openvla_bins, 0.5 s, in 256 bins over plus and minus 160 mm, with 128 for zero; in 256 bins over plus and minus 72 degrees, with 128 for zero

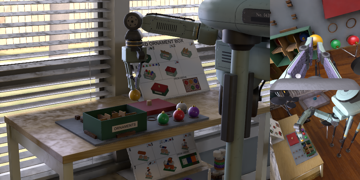R -3 -21 1743, 1 97 24, 94 -9 34, 10. Base. Camera 558, 0 -97 -24

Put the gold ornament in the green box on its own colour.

63 145 86 128 106 123 15 128 128 128
